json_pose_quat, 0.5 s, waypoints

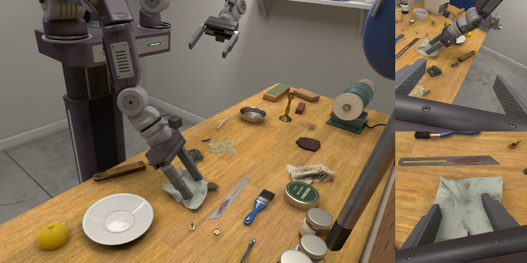R 603 -194 918, 58 22 -79, 35 -94 0, 66. L 382 124 1180, 21 -87 -44, -96 -27 8, 110. Camera 949 -641 1395, -53 69 -49, 77 63 6
{"right": {"position": [0.603, -0.194, 0.918], "rotation": [0.059, -0.930, -0.170, -0.320], "gripper": 0.066}, "left": {"position": [0.382, 0.124, 1.180], "rotation": [0.347, 0.690, -0.492, 0.401], "gripper": 0.110}}

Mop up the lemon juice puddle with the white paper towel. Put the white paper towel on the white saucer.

{"right": {"position": [0.610, -0.215, 0.917], "rotation": [0.058, -0.930, -0.170, -0.320]}, "left": {"rotation": [0.347, 0.690, -0.493, 0.402]}}
